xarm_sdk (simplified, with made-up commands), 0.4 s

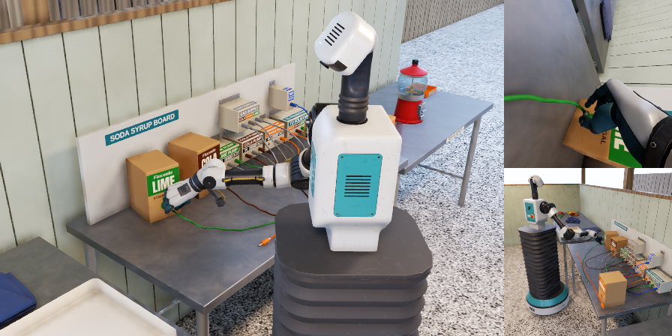R 485 -531 58, 39 -49 -78, 79 61 0, 10, tips 15 29 124, 15 65 126, 6 44 71, -10 40 65, -22 40 58. Base. Camera 215 1154 1053, 0 -90 -44, -100 0 1
arm.set_servo_cartesian([484.8, -531.2, 58.1, 179.7, 38.7, 127.6])
arm.set_gripper_position(91)
arm.move_thumb(14.9, 28.9, 124.5)
arm.move_index(14.9, 64.6, 125.6)
arm.move_middle(6.5, 43.9, 71.3)
arm.move_ring(-9.9, 40.4, 64.6)
arm.move_little(-22.0, 39.9, 57.7)
base.move(0.0, 0.0, 0.0)

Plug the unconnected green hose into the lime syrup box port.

arm.set_servo_cartesian([484.5, -530.6, 57.7, 179.6, 38.8, 127.5])
arm.set_gripper_position(37)
arm.move_thumb(14.9, 33.9, 124.5)
arm.move_index(15.9, 58.5, 125.6)
arm.move_middle(6.4, 43.4, 73.8)
arm.move_ring(-9.9, 40.4, 66.0)
arm.move_little(-20.8, 38.7, 59.4)
base.move(0.1, 0.0, 0.0)
